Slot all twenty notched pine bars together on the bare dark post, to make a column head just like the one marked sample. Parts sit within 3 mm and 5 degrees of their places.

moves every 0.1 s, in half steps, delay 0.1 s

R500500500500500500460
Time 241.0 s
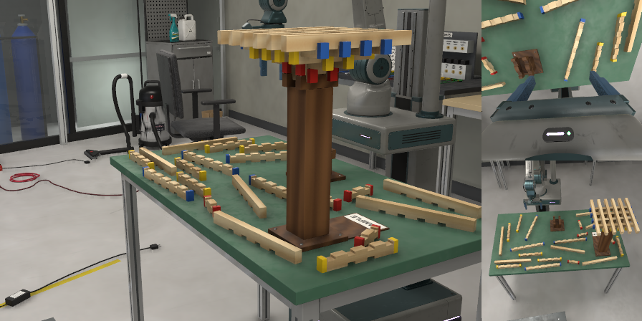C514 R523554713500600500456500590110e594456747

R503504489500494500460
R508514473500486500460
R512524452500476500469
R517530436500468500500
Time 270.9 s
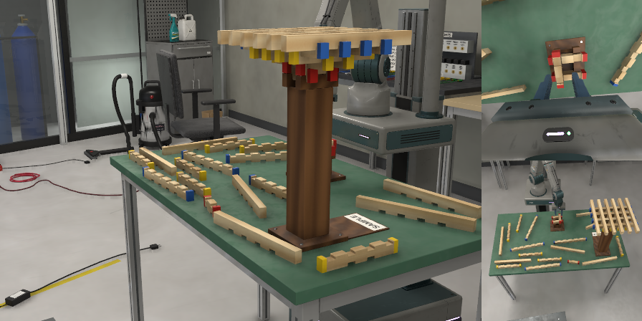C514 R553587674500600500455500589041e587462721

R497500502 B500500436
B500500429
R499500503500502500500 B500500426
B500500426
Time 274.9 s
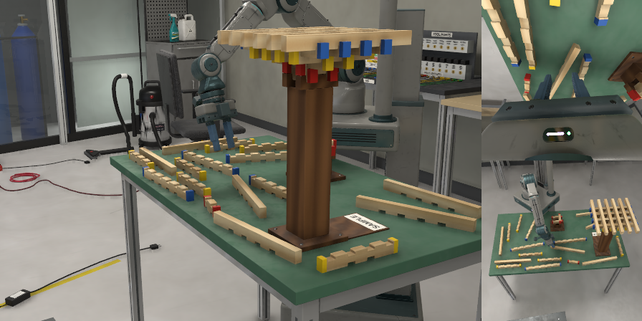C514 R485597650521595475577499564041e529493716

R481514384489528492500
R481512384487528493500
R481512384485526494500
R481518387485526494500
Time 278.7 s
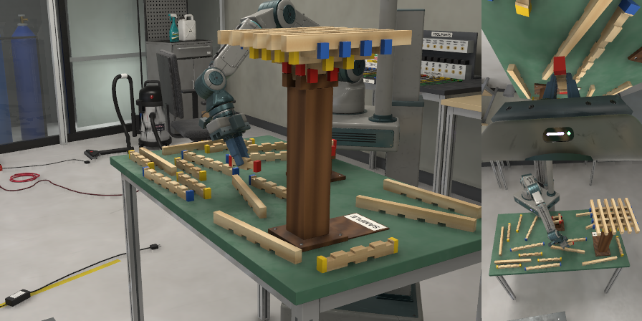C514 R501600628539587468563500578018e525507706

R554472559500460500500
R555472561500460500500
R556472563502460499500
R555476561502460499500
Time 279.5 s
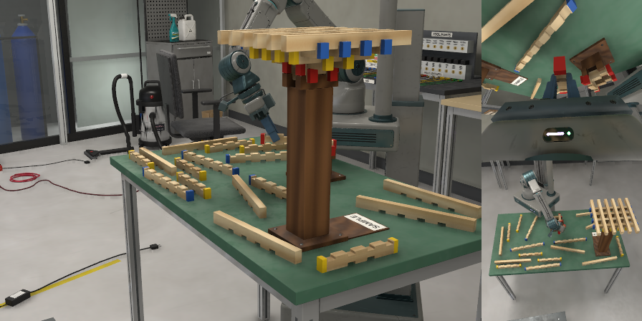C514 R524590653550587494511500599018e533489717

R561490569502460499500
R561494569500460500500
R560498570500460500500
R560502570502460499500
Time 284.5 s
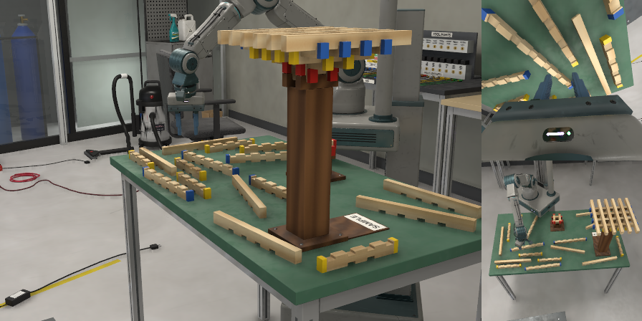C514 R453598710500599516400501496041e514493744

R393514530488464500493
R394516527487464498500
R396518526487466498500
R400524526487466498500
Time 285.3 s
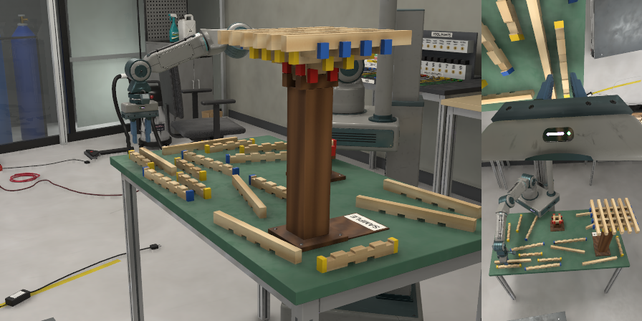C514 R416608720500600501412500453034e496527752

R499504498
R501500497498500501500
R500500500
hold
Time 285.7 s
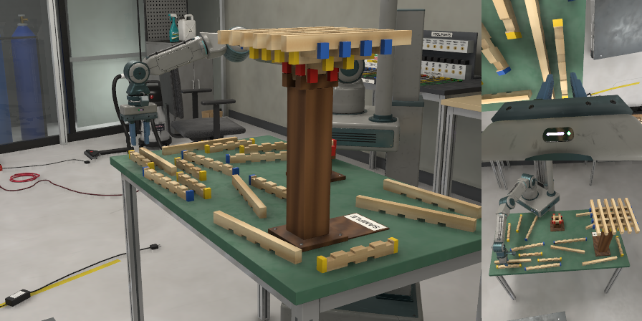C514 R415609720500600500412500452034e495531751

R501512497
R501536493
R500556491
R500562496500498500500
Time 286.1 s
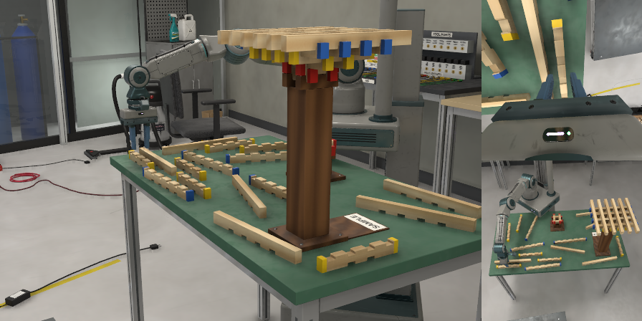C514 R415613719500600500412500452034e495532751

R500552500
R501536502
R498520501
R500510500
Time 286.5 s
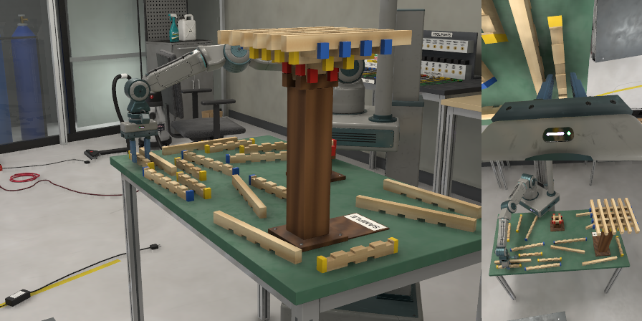C514 R415623719500600500413500451034e494540749

hold
hold
R500498500500500500467
hold
hold
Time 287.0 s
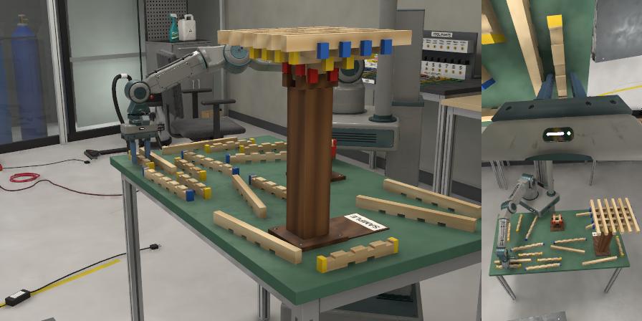C514 R415624719500600500413500451032e494540749

hold
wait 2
R503474501
R511450496
R538434486
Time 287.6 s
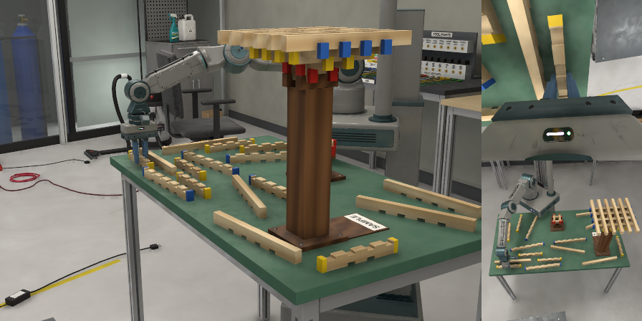C514 R415620718500600500413500451018e495535750

R570440474
R594450468
R603462468
R605472467
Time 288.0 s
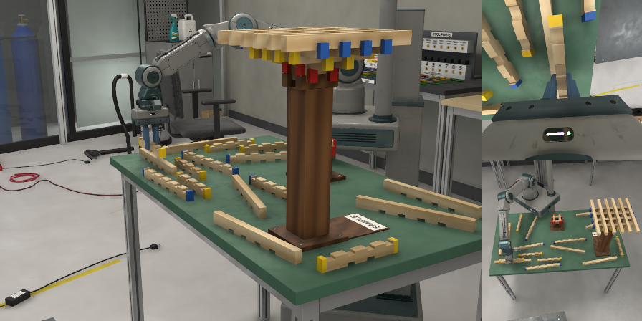C514 R428610714499600500413499451018e499516753

R606476464
R608476463
R606474464
R604474465
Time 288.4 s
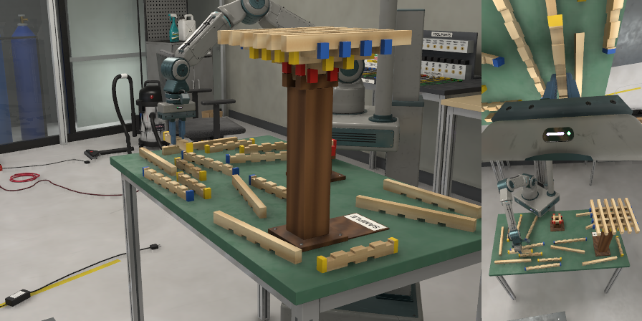C514 R450605707499600500413499451018e508498753

R604474465e545444491
R606476464e546448488
R605476467e549452484
R605476467e552454482
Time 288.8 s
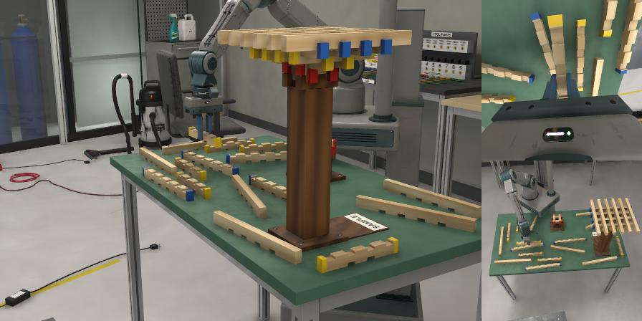C514 R472599700500600500413499452018e519486751

R606474464e554458481
R606474464e554460481
R605474467502500499500
R604476465
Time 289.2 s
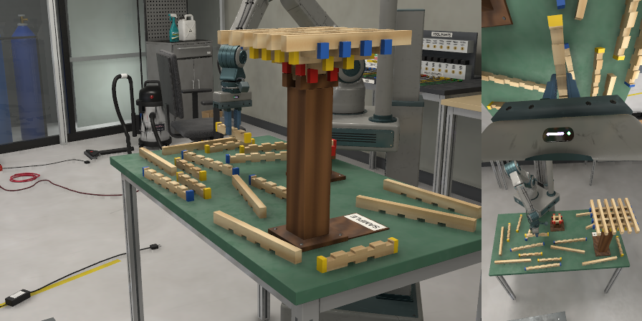C514 R494594692500600500413499452018e530476747

R604476465
R604476465
R605476467
R607480466
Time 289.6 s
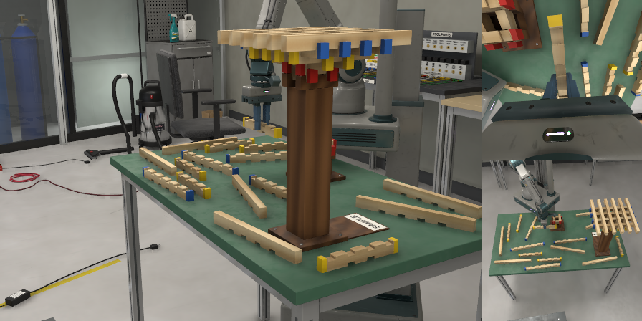C514 R518588684500600500412500452018e545468742

R606484464
R604494465
R597506469
R568524478
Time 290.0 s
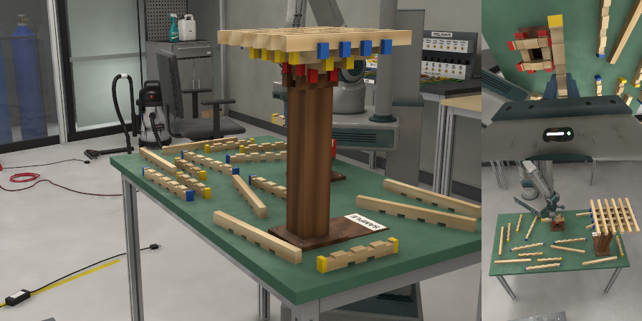C514 R538586677499600500412500452018e552466739

R535532489
R511524496
hold
R502500499
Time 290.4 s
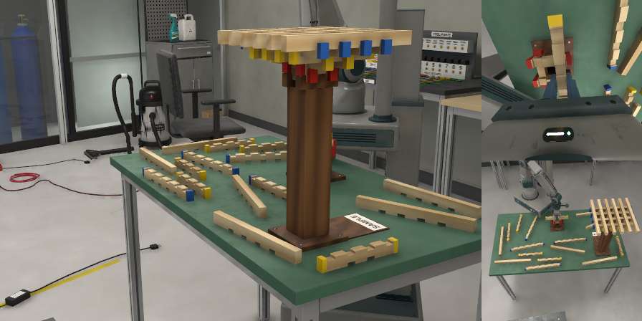C514 R547591674500600501413500452018e553467733

hold
R500502500
R499510498
R499518498499500498500
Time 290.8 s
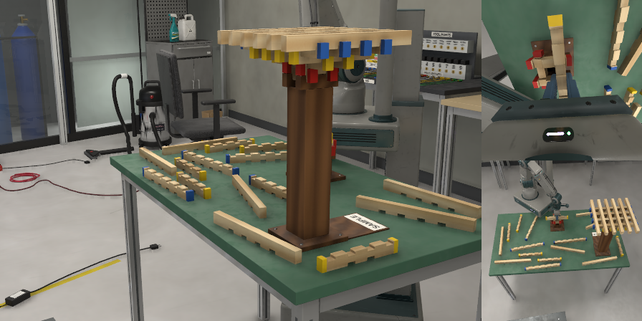C514 R548592674500600500412500452018e552467733

R499520498
R498518501
R500514500
R500512500
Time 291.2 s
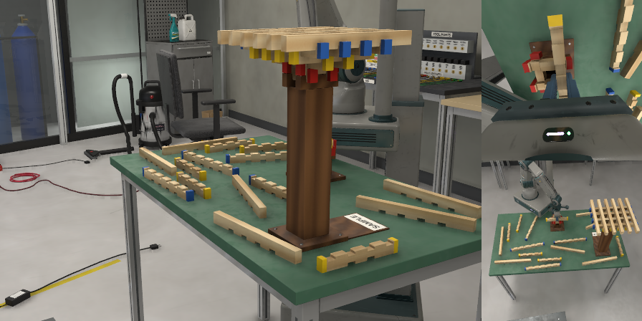C514 R547596674501600500413501452018e550469731

R500510500
R500508500
hold
hold
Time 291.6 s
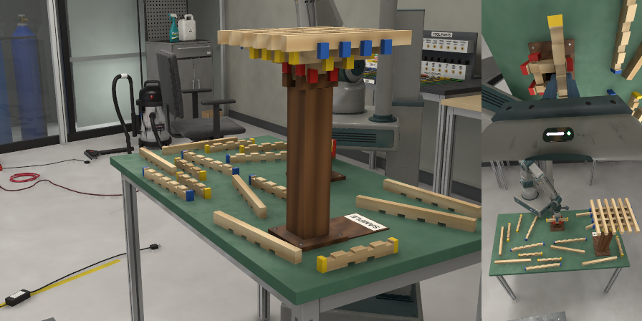C514 R547598674501600500413501452018e550470729

hold
R500500500498500501523
hold
hold
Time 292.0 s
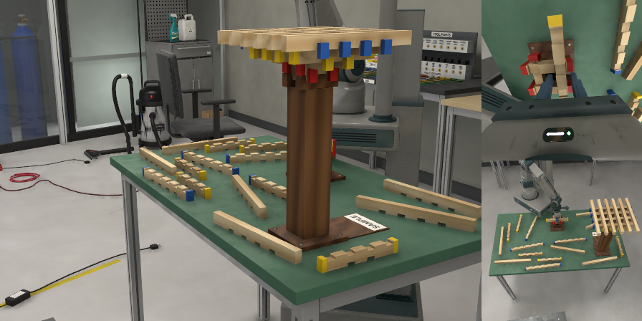C514 R547598674500600499413500452041e550470729

hold
R501486502
R501462502
R485444497
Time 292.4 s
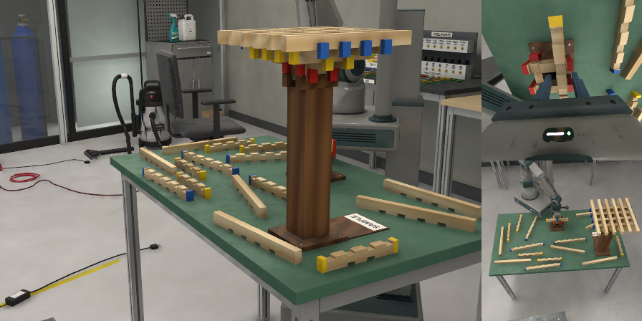C514 R547596674500600499412500452041e550470730

R460436490
R432450481
R410482474
R398510472
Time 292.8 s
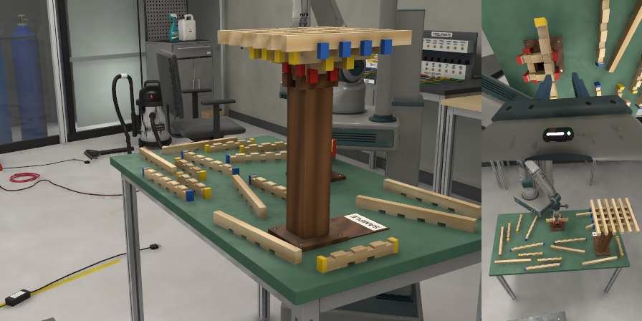C514 R538584671500600499413500452041e551467736

R393522473
R396524473
R399526474
R398528472
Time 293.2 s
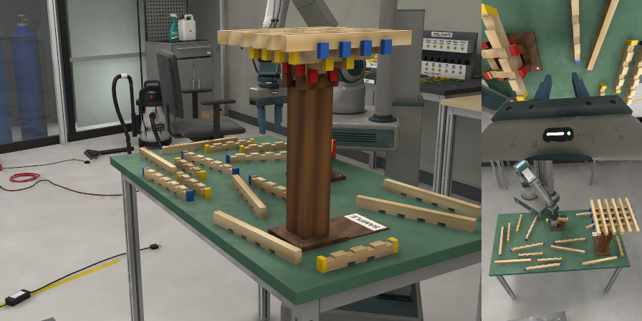C514 R516589665501600500413500452041e538475733

R398528472
R398528472
R398528472
R398528472
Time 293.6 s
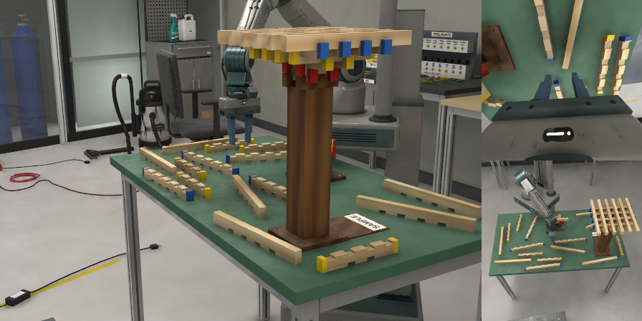C514 R494595659501600500413500451041e526487728

R398530472
R399532474
R403538474
R421540478
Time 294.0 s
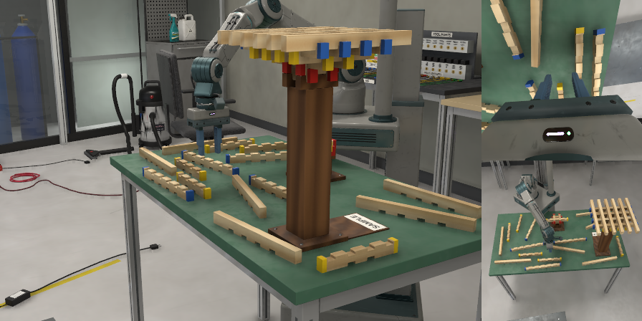C514 R473602654501600500413501451041e516503723

R448540485501500502500
R476528493
R492512498
hold
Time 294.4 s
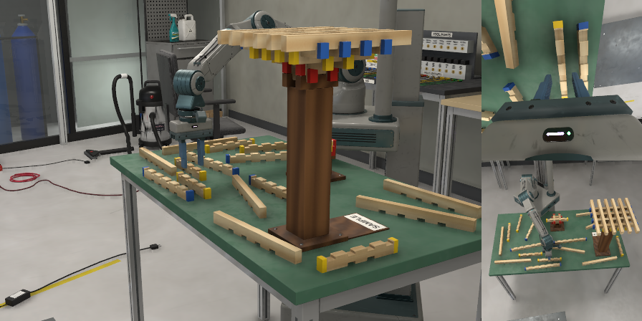C514 R463609651500600501413501451041e512518717

hold
hold
R502526499
R503550496
R503564496500502500500
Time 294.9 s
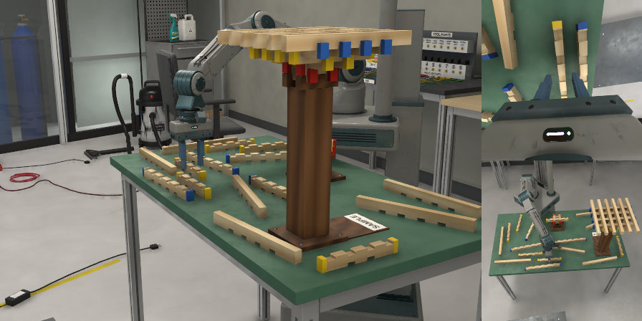C514 R463610651500600500413500451041e511518717

R501556497
R501544502
R498528501
R498514501
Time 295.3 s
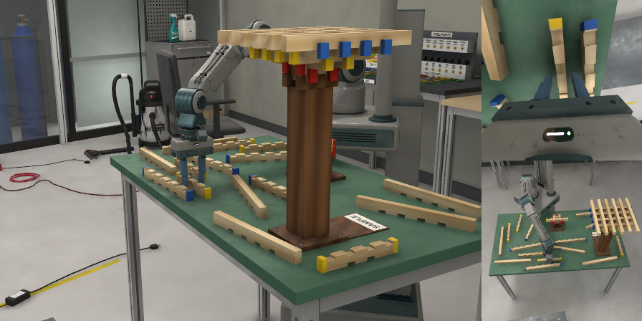C514 R463623651500600500412500452041e510526715

hold
hold
R500500500500500500460
hold
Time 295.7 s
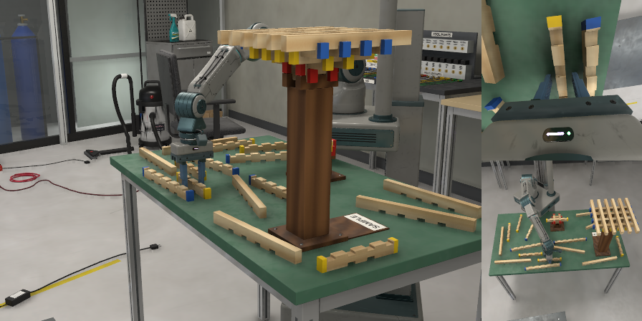C514 R463624651500600500412500452041e510526715

hold
hold
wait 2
R503474501
R506446503
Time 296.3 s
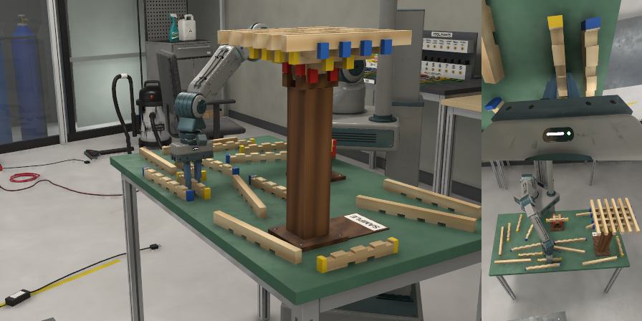C514 R463624651500600500412500452018e510527714

R517418506
R534408511
R548402512
R557404516
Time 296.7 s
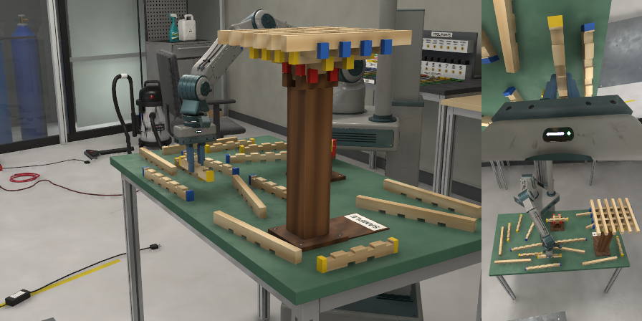C514 R467609652499600500412500452018e513514718

R566414520
R575424524
R586438527
R594452530501498497500
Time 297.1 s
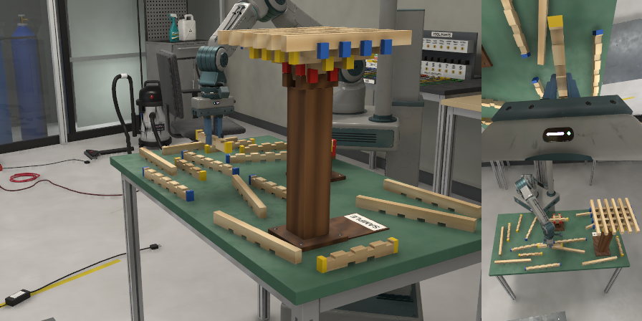C514 R480591656499600500412499452018e521495725

R600470531
R604484531
R607492532
R607496532
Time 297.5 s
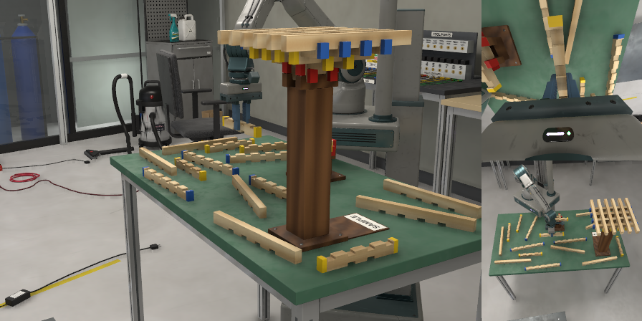C514 R500584662500600500412500452018e532480732

R605500533
R605500533
R605500533
R605500533
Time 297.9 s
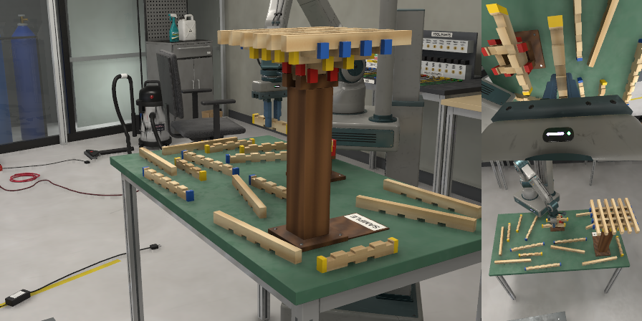C514 R523584669500600500412500452018e543471736

R607500532
R604504531
R600516531
R589528528
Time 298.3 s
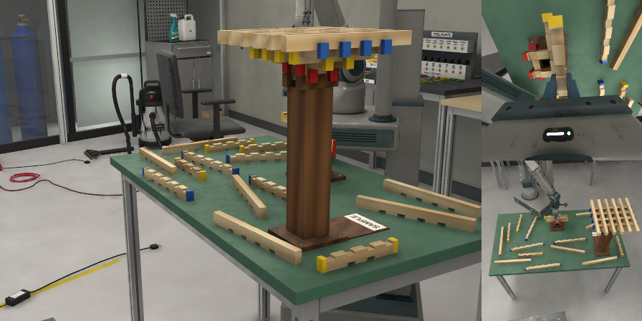C514 R545584676500600500412500452018e555464739

R561538519
R530538509
R508526502
hold
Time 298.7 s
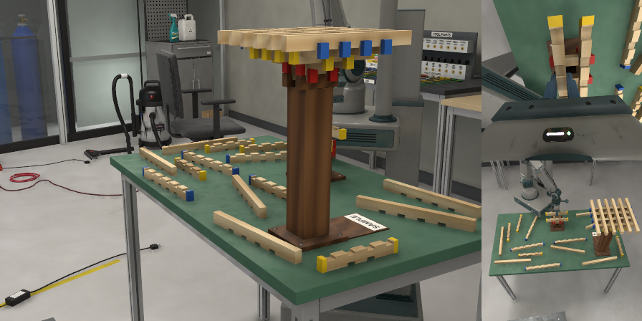C514 R558591680500600500412500452018e559464736

hold
hold
R497506499
R497512499501498502500
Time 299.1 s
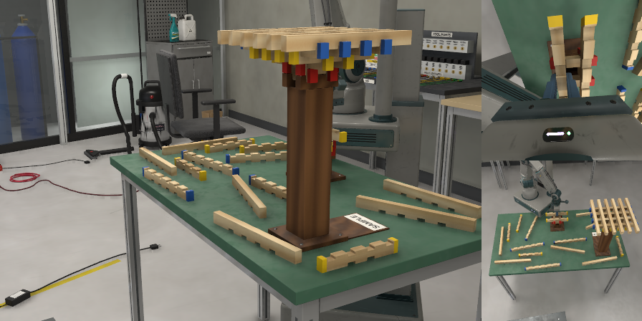C514 R559592680501600500412500452018e558464735

R497516499
R500516500
R501514502
R500512500
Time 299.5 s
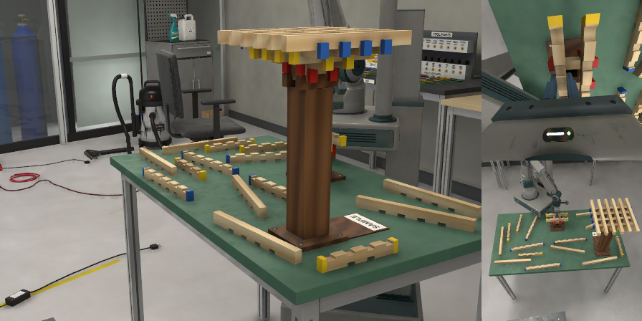C514 R558595680500600500413500451018e557466732

R500510500
R500508500
hold
hold
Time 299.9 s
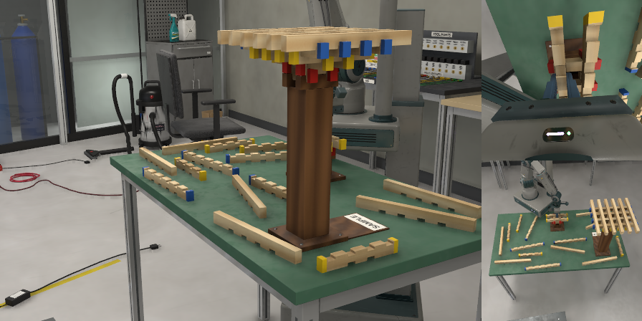C514 R558598680500600500413500451018e556467730

R500500500
hold
R500500500500500500523
hold
hold
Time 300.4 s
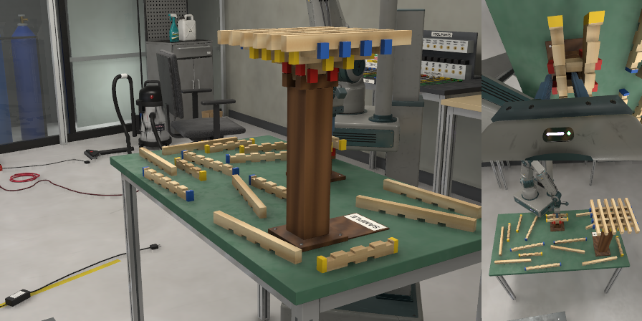C514 R558598680500600500413500451041e556467730

hold
R500496500
R500474500
R494450501
R471436505
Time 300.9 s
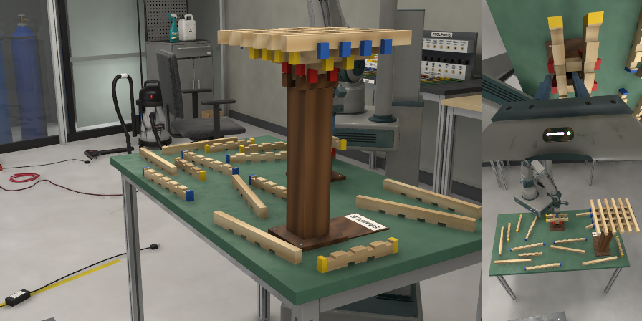C514 R558596679500600500413500451041e557466732

R443440509
R415468511
R398496514
R390516516
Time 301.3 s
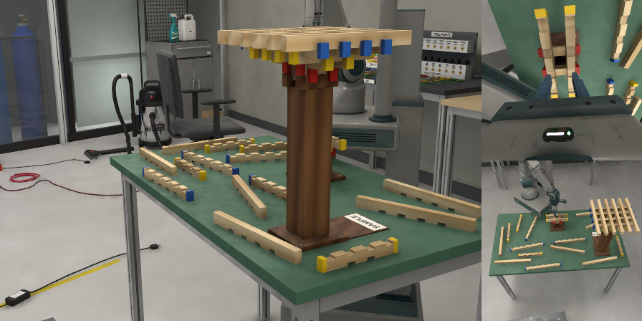C514 R548585681500600500413500451041e558462741

R390520516
R391522515
R391524515
R391524515
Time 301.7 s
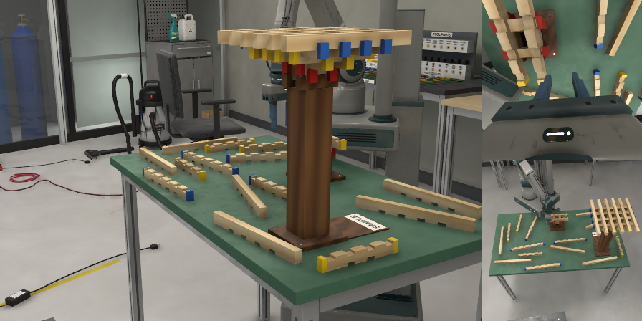C514 R525588684500600500413500451041e546467742

R391524515
R391524515
R391524515
R391524515
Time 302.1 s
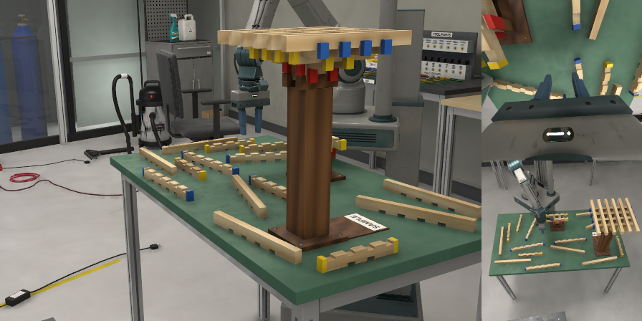C514 R502594687501600501413501451041e533475744

R391524515498500501500
R391524515
R391524515
R395530513
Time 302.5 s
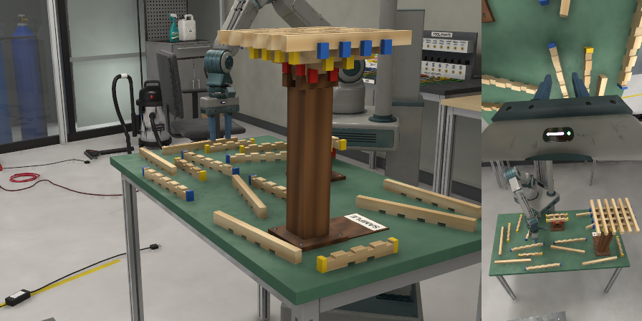C514 R479599690501600500413501451041e520485745

R404536512
R430538509
R460534506
R483520503
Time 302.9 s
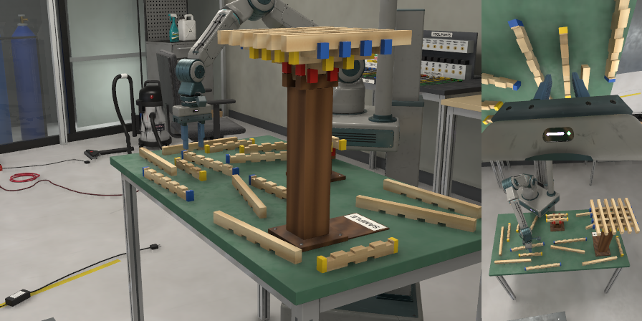C514 R459606693501600500413501451041e510498745

hold
R500500500
hold
hold
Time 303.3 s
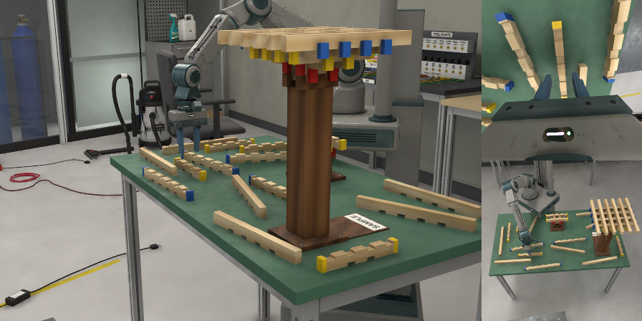C514 R457609693500600500413500451041e509500745

hold
R502524499
R501548497500498500500
R501562497
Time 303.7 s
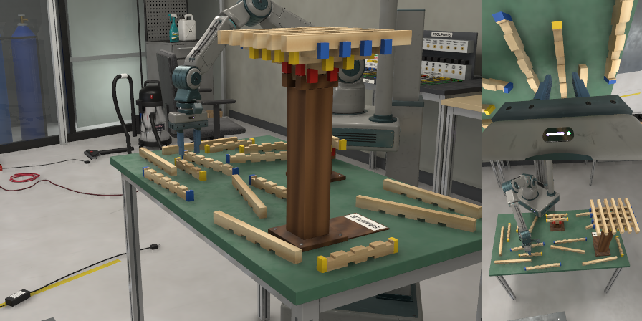C514 R458612693500600500413500451041e508501745

R500556500
R501542502
R500528500
R500514500
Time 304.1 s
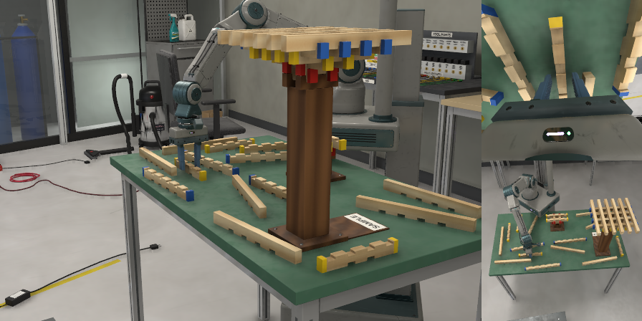C514 R457622693500600500413500450041e505508743

hold
hold
R500500500500500500460
hold
hold
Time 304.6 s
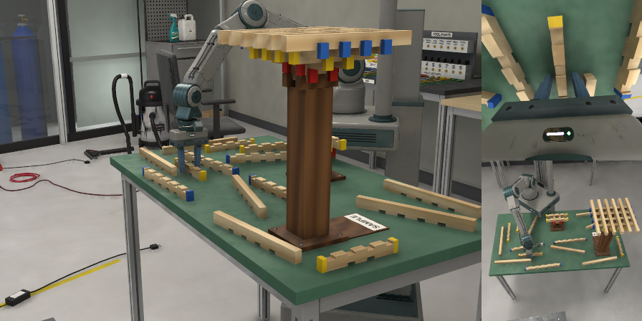C514 R457624693500600500413500450035e505509742

hold
hold
hold
R503474501500502500500
R509448500500504500500
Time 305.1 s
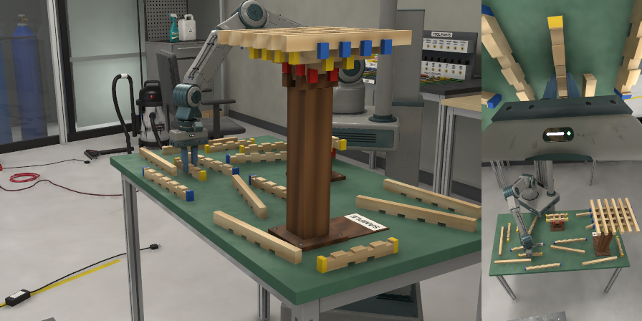C514 R458624693500600500413500450018e505509742

R529432495500516500500
R551434490500528500500
R566440484500536500500
R574448484502538499500
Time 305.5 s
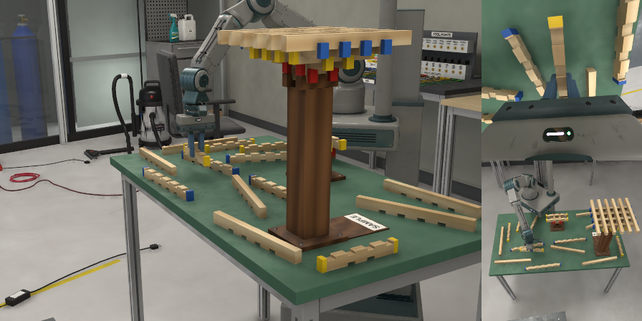C514 R465610691499600500407499463018e510498743

R576456485501538497500
R578458484499538498500
R580458483499538498500
R580460483500538500500
